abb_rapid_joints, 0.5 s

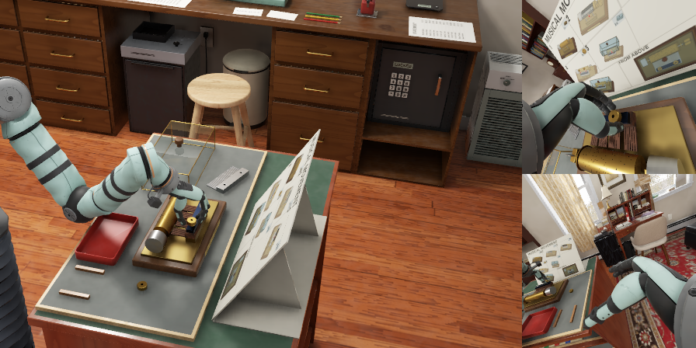R joints 15 54 2 136 -120 61 -125, 412 -135 1013, -5 91 -41, 99 1 -11, 81, tips 13 -10 103, 18 89 104, 3 90 105. L joints 41 11 18 108 30 -145 89, 520 398 904, -1 1 -100, -54 -84 -1, 24, tips 13 -20 105, 19 -56 105, 4 -57 105. Torso joints 209. Base. Camera 1328 -485 1894, -46 67 -58, 80 59 4
T_ROB_R: MoveAbsJ [14.6,54.2,1.9,136.2,-119.8,61.5,-124.8], vmax, fine, tool0;
T_ROB_R: g_MoveTo 80.6;
T_ROB_R: Set_thumb [12.6,-10.3,103.3];
T_ROB_R: Set_index [17.8,89.0,104.3];
T_ROB_R: Set_middle [3.4,89.6,105.3];
T_ROB_L: MoveAbsJ [40.8,11.2,17.7,108.1,29.7,-144.6,89.0], vmax, fine, tool0;
T_ROB_L: g_MoveTo 24.4;
T_ROB_L: Set_thumb [13.0,-19.7,104.5];
T_ROB_L: Set_index [18.6,-56.5,105.3];
T_ROB_L: Set_middle [3.9,-56.9,104.7];
Set_torso [208.6];
Set_base [0.0,0.0,0.0];

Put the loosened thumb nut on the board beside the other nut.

T_ROB_R: MoveAbsJ [14.5,54.2,2.0,136.0,-119.6,61.4,-125.0], vmax, fine, tool0;
T_ROB_L: MoveAbsJ [31.6,30.1,20.7,108.6,75.0,-124.9,39.1], vmax, fine, tool0;
T_ROB_L: g_MoveTo 27.6;
T_ROB_L: Set_thumb [13.1,-19.1,104.5];
T_ROB_L: Set_index [18.1,-59.2,105.3];
T_ROB_L: Set_middle [3.8,-58.5,104.7];
